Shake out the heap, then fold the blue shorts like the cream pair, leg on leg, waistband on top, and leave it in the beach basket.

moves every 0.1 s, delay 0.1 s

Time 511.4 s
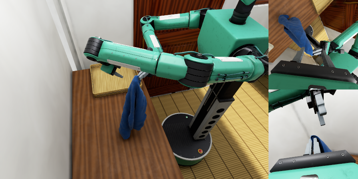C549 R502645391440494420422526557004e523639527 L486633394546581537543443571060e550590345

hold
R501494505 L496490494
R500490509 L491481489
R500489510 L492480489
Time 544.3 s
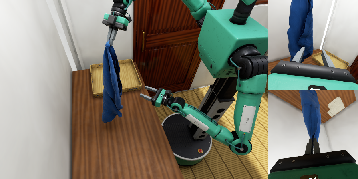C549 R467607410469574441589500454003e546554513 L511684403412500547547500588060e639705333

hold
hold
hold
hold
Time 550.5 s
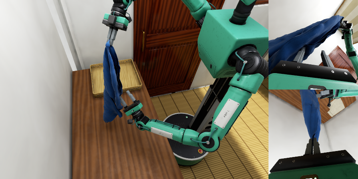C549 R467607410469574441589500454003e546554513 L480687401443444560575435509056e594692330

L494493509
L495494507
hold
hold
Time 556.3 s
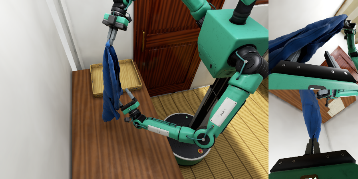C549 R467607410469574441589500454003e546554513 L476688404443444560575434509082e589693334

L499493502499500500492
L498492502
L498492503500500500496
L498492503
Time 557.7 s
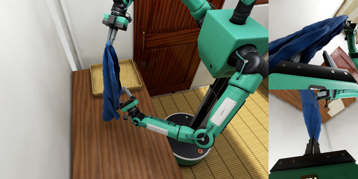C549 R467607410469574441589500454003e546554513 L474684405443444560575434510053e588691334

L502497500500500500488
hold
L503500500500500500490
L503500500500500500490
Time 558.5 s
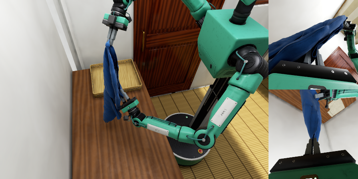C549 R467607410469574441589500454003e546554513 L475684404443444560575435510010e589691333

hold
L502499501500500500495
L502499501500500500495
hold
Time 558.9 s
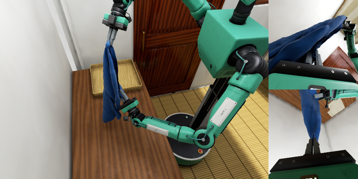C549 R467608410469574441589500454003e546554513 L475684404443444560575435510008e589692333

hold
hold
hold
hold
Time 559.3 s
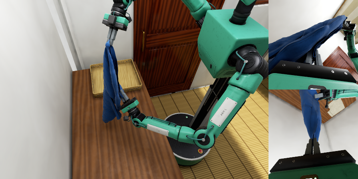C549 R467607410469574441589500454003e546554513 L475684404443444560575435510008e589692333

hold
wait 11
L502498500
R502499502497502498500 L503497498498500500500
R503500502494503496500 L505495496497500500500
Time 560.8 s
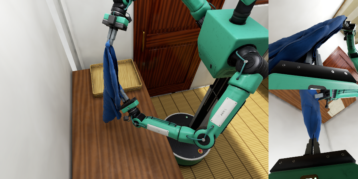C549 R467607410469574441589500454003e546554513 L475684404443444560575435510008e589692333

R503501502490504493500 L508494492495500500500
R502502503487505492500 L510495490494500501500
R502503503486506491500 L511496488494501501500
R502502503486506491500 L511496489494501501500e504487482
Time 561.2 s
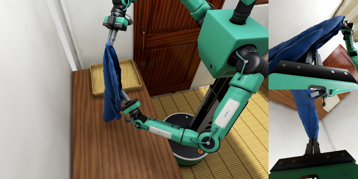C549 R467609411473567431584481449003e543558520 L479683399444449565575436515007e592688326

R502503503486506490500 L511495489493500501500
R503502502487506490500 L510496489493500501500
R502502503487506491500 L510496489493501501500
R502502503488507491500e493512511 L509495489493501501500
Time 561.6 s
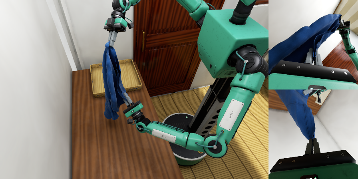C549 R467611411475558423576462447003e540563525 L482681395444454569576438520007e595684320

R502503504488507490500e495509508 L508495489493500501500
R502502503488507490500e496508506 L508495490494500501500
R501502503488507491500 L508495489494501501500
R501502504489508490500e495509507 L508495490494501501500
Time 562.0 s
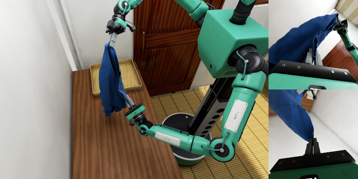C549 R467613412474547416562441448003e539567531 L485680389445461574577441526007e598677312

R500503505490508490500e497507505 L507495490493500501500
R501503504490508490500e497508505 L506495490493500501500
R501503504490508490500e496509505 L506494490493501501500
R501502504491508490500 L506493491493501501500
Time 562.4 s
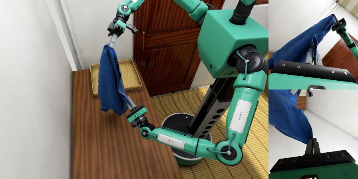C549 R467615413470539413546426451003e538569534 L487678385446468578578445531007e601671307

R501503505491508490500 L505494491494500501500
R501503505492509490500e496509505 L504493491494500501500
R500504505492509490500e497506502 L504493492493501501500
R500503505493509490500e497506502 L504493492493501501500
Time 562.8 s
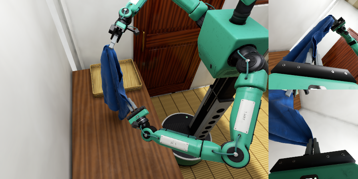C549 R466616415465534413528415456003e538571537 L489676380447474581578449536007e602665303

R501504505493509489500e496508503 L504493491493500501500
R500503505493508489500 L503493491493500501500
R501504505494508489500 L503492492493500501500
R500504505494509489500 L502492493494501500500
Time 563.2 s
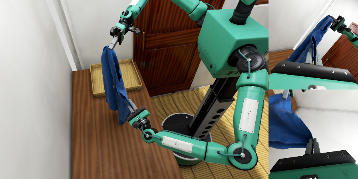C549 R466619416460532414511409461003e537573539 L489674377447481583579453540007e604661300

R500504505495509489500 L502492493494501501500
R500505506495508489500 L501492493493500501500
R500504506495508490500 L501492493493500501500
R501504506496508489500e497508502 L501491492493500501500
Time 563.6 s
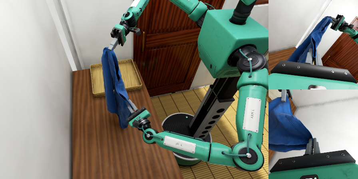C549 R465621418455533417491406468003e537575540 L490671373447488584579458544007e604655298

R501504505496508489500e497507501 L501491493493501501500
R501506506496509488500e497507501 L501491493494500500500
R501506506497509488500e496508501 L500490494494500500500
R501505506497508488500e496509501 L500491494493501501500
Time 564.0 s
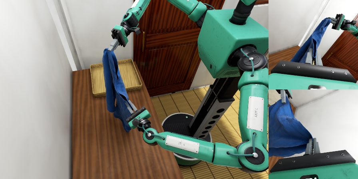C549 R465624419450536421472407475003e536578542 L489668369447496585580462547007e605650295

R501505506497507488500e496510501 L500490494493501501500
R501506506497507489500e495511501 L500490494493500501500
R501505505498508488500e495511501 L500490495493500501500
R502506505498507488500 L500490495493500501500
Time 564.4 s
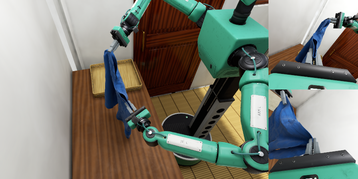C549 R465627421449543426452414483003e534584545 L489663366448505585580469551007e606643293

R502506506498507488500 L500490495494501501500
R502506506498507488500 L499489495494501501500
R502506506498507487500 L499489496493500500500
R502506506498506487500 L500489496493500500500
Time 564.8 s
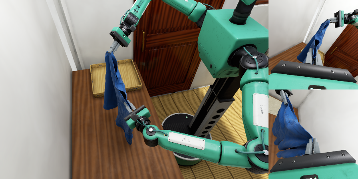C549 R465630423450551430436424491003e534584544 L488660363448512585581474553007e605638292

R502506506498506487500 L500488496493500501500
R502506505499506487500 L499489496493500501500
R502506505499506487500 L499488497493501501500
R502506505498506487500e497505496 L499488496494501501500
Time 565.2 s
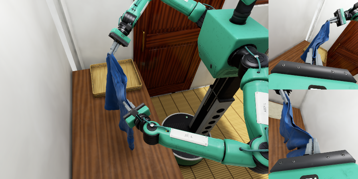C549 R465633424455559433422438498003e533586544 L487656361449520583581481555007e605634292

R503506505498505486500e498502496 L499488497494500501500
R503506505498505486500e497504496 L500488497493500501500
R503504505498505486500e495509497 L500488498493500501500
R503506506498505486500e495513499 L500488498493500500500
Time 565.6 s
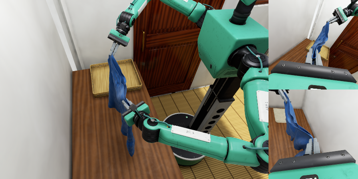C549 R465636426461564434412452505003e533586543 L486652360449526582582486556007e605631291

R503506506497504486500e494514499 L499487498493501500500
R503506505497504485500 L499487498493501501500
R503505505497504485500 L500486499494500501500
R503505505497504485500 L501487498494500501500
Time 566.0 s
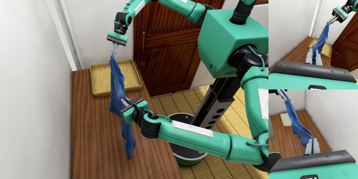C549 R466639427472569434405473512003e531590544 L485647358449534579582492556007e604626291

R503505505497503485500 L501486498493500501500
R504505505497503486500 L501486498493500501500
R503504504497502488500 L502488498495501500500
R502501503497502491500 L502492497496501500500
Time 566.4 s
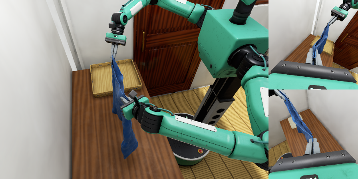C549 R467642428483571432402493517003e530595544 L485642357448540576582498557006e604622291

hold
R502499502
L502498501500500500490
hold
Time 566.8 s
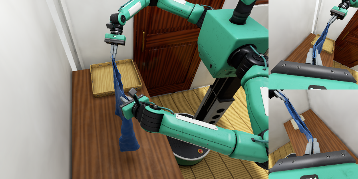C549 R467642428487571430402500518003e529598544 L485641356449542575583500556005e604621291

hold
hold
hold
hold
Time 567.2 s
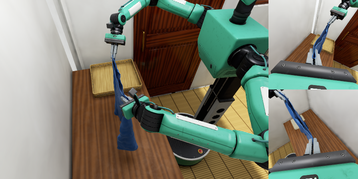C549 R467642429487571430402500518003e529598544 L485641356449542575583500556004e604621291

hold
hold
hold
hold
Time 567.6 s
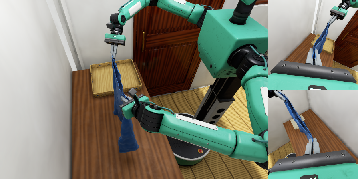C549 R467642428487571430402500518003e529598544 L485641356449542575583500556004e604621291

hold
hold
hold
hold
